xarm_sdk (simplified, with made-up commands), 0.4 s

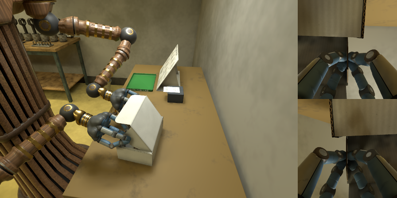R 638 -133 142, 96 -8 -26, 25 66 71, 5, tips 0 -15 177, 12 -1 177, 1 10 178, -12 -2 179. L 650 93 141, 96 0 -27, -20 68 -71, 5, tips 0 13 178, 11 0 179, 0 -12 179, -12 1 179. Base. Camera 831 -591 659, -18 82 -55, 98 21 -1
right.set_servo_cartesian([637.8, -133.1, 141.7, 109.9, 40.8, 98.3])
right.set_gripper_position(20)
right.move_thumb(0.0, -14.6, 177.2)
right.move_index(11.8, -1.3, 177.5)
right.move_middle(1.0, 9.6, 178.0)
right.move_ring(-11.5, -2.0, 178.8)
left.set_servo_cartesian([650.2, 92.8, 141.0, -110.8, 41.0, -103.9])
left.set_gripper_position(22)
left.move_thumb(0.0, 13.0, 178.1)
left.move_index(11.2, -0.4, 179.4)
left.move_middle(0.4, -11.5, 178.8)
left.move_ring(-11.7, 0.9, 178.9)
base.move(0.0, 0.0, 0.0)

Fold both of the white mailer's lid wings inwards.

right.set_servo_cartesian([636.6, -133.1, 135.7, 107.9, 41.7, 97.5])
right.set_gripper_position(0)
right.move_thumb(1.0, -7.9, 173.8)
right.move_index(-1.2, -1.5, 169.5)
right.move_middle(-2.4, -5.3, 169.0)
right.move_ring(4.4, 4.0, 168.9)
left.set_servo_cartesian([648.7, 92.0, 135.0, -108.0, 41.9, -102.7])
left.set_gripper_position(0)
left.move_thumb(0.0, 12.0, 178.1)
left.move_index(10.2, -0.4, 179.4)
left.move_middle(0.4, -10.5, 178.8)
left.move_ring(-10.8, 1.0, 178.9)
base.move(0.1, 0.1, 0.0)
